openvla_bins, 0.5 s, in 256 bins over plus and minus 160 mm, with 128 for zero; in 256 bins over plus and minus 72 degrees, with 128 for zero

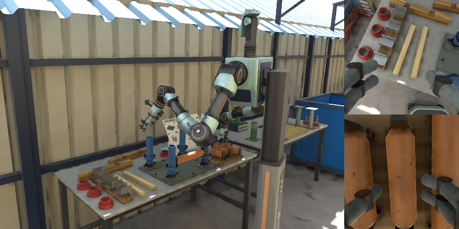R 395 240 2307, -11 94 33, 75 -14 65, 52, tips 0 -35 146, 12 34 147, -12 34 147. L -136 65 1580, -45 77 45, 52 -18 83, 62, tips 0 40 145, 12 -39 146, -12 -39 146. Base. Camera 827, 1 -98 -22

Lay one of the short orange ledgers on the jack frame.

128 165 136 128 128 128 59 128 134 128 128 123 128 128 126 128 128 128 128 128 128 128 125 128 128 128 128 128 128 128 128 128 128 128 128
